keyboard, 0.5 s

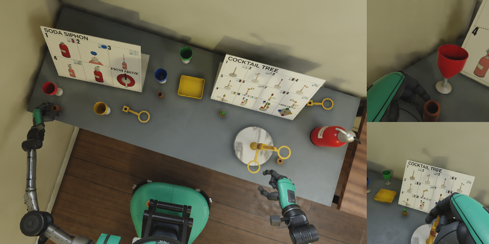R 290 1013 -149, -44 88 14, 31 0 95, 24, tips 15 20 124, 16 74 125, 6 44 74, -10 40 66, -21 39 60. L -610 1377 144, 48 76 43, 68 -1 -73, 24, tips 15 -20 124, 15 -74 125, 6 -44 75, -10 -41 66, -22 -39 60. Base. Camera 1414, 1 100 6, 100 -1 0

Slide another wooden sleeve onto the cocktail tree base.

R> x1 L> x10 thumb 0 -6 0 index 0 8 0 middle 0 -1 0 ring 0 1 0 little 1 0 0
